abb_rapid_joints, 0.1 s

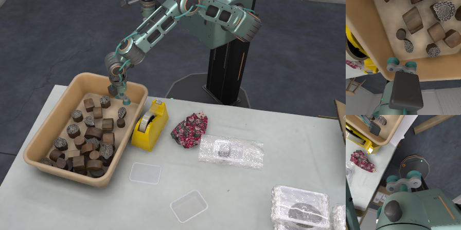R joints 152 -15 59 72 63 -71 -3, 449 90 325, 0 0 -100, 0 -100 0, 40. L joints 130 -9 -5 74 -17 -56 29, 649 178 115, -1 1 -100, 19 -98 -1, 40. Torso joints 521. Camera 994 1012 1115, -36 -51 -78, -81 58 0
T_ROB_R: MoveAbsJ [151.6,-14.9,59.3,71.8,62.8,-70.7,-2.6], vmax, fine, tool0;
T_ROB_R: g_MoveTo 40.0;
T_ROB_L: MoveAbsJ [130.4,-9.3,-4.8,74.3,-16.5,-55.6,28.6], vmax, fine, tool0;
T_ROB_L: g_MoveTo 40.0;
Set_torso [521.0];

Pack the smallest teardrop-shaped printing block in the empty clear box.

T_ROB_R: MoveAbsJ [151.5,-15.1,59.1,71.6,62.7,-70.9,-2.7], vmax, fine, tool0;
T_ROB_L: MoveAbsJ [128.8,-9.4,-5.1,74.3,-16.3,-54.1,28.3], vmax, fine, tool0;
